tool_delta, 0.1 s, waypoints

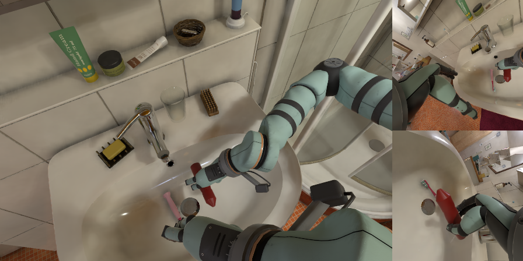R -26 584 207, -22 94 25, -92 -12 -38, 25, tips 13 21 104, 18 58 105, 3 59 105. L -5 338 33, 0 100 0, 94 0 -33, 81, tips 13 10 103, 18 -89 104, 3 -90 105. Camera 701, -6 84 53, 100 7 0

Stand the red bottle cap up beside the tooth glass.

R491501488496505509486t501516495i500488497m500496499 L500500500
